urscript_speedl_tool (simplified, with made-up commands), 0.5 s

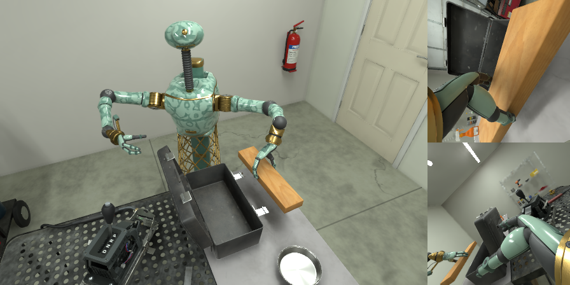R -326 680 858, 100 3 -3, -3 -6 -100, 81, tips 13 -10 103, 18 89 104, 3 90 105. L 185 768 761, 23 88 -41, 90 -3 43, 73, tips 13 -5 105, 17 -91 101, 3 -90 105. Camera 905, -2 63 78, 100 4 0

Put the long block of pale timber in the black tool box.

right: speedl(in_tool([-0.001, 0.001, -0.001, 0.00, 0.00, 0.00]), a=5)
right: rq_move(0)
right: set_thumb([0.000, 0.000, 0.000])
right: set_index([0.000, 0.000, 0.000])
right: set_middle([0.000, 0.000, 0.000])
left: speedl(in_tool([-0.022, -0.203, -0.052, 0.03, -0.02, 0.07]), a=5)
left: rq_move(71)
left: set_thumb([0.000, 0.000, 0.000])
left: set_index([-0.001, -0.004, 0.000])
left: set_middle([0.000, 0.000, 0.000])
